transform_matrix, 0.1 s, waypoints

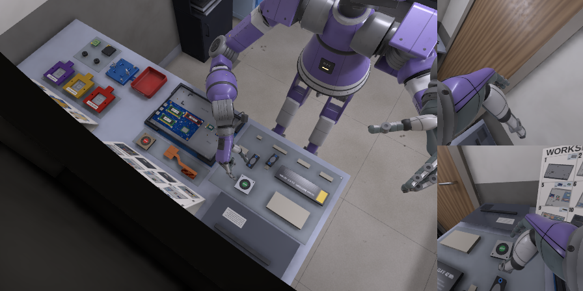R 488 -67 73, -4 62 -78, 100 5 -1, 43, tips 15 7 125, 15 87 126, 7 43 74, -10 40 66. L 487 247 576, 79 -56 -24, -56 -83 5, 96, tips 15 12 123, 21 -106 124, 4 -106 125, -13 -107 122. Base. Camera 848 133 1089, -35 -28 -90, -58 81 -3
right matrix: -0.034 0.999 -0.042 0.488 0.782 0.053 0.622 -0.067 0.623 -0.011 -0.782 0.073; gripper: 0.043; thumb: 0.015 0.007 0.125; index: 0.015 0.087 0.126; middle: 0.007 0.043 0.074; ring: -0.010 0.040 0.066
left matrix: 0.227 -0.563 0.795 0.487 -0.101 -0.826 -0.555 0.247 0.969 0.046 -0.245 0.576; gripper: 0.096; thumb: 0.015 0.012 0.123; index: 0.021 -0.106 0.124; middle: 0.004 -0.106 0.125; ring: -0.013 -0.107 0.122
base: 0.000 0.000 0.000

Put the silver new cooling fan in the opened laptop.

right matrix: -0.044 0.999 -0.031 0.509 0.768 0.053 0.639 -0.033 0.640 0.004 -0.769 0.048; middle: 0.007 0.044 0.073
left matrix: 0.229 -0.561 0.795 0.486 -0.100 -0.826 -0.554 0.247 0.968 0.047 -0.246 0.576
